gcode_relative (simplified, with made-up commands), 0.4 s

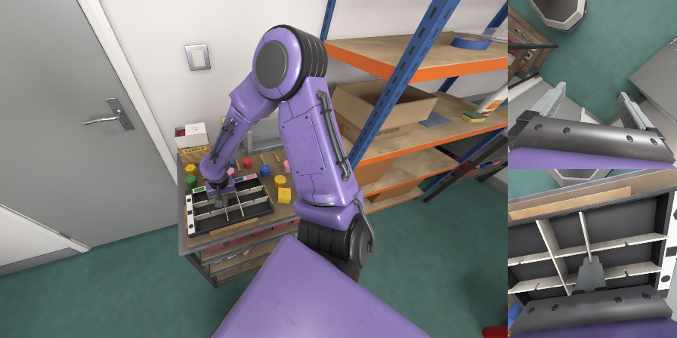R 422 -266 807, 1 0 -100, 53 85 1, 2. L 429 402 1100, 0 0 -100, 0 100 0, 94. Base. Head -50 47. Camera 101 -62 1379, 44 -53 -73, -77 -64 0

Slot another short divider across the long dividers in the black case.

T1 G91 G1 X0.0 Y0.0 Z0.0 A0.0 B0.0 C0.0 S28.4
